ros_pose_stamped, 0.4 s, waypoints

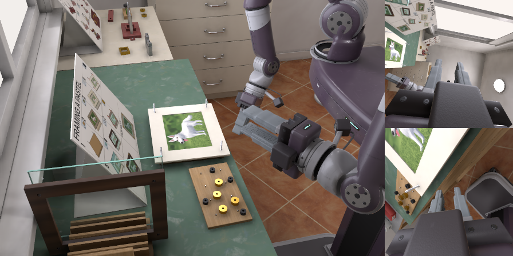R 295 -246 43, 43 31 -85, -56 -65 -52, 23. L 424 135 380, 51 -86 0, 0 0 100, 29. Base. Camera 651 644 792, -17 -77 -62, -98 22 1
right_pose: {position: {x: 0.2950, y: -0.2462, z: 0.0429}, orientation: {x: -0.896, y: 0.350, z: -0.148, w: 0.230}}
right_gripper: {position: 0.0228}
left_pose: {position: {x: 0.4242, y: 0.1346, z: 0.3796}, orientation: {x: 0.681, y: 0.186, z: 0.189, w: 0.682}}
left_gripper: {position: 0.0290}
base: {forward: 0.0000, left: 0.0000, turn_left: 0.000}

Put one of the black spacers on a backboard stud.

right_pose: {position: {x: 0.3012, y: -0.2084, z: 0.0432}, orientation: {x: -0.964, y: 0.262, z: -0.044, w: 0.024}}
left_pose: {position: {x: 0.4249, y: 0.1365, z: 0.3790}, orientation: {x: 0.681, y: 0.186, z: 0.189, w: 0.683}}
base: {forward: -0.0001, left: 0.0000, turn_left: 0.000}
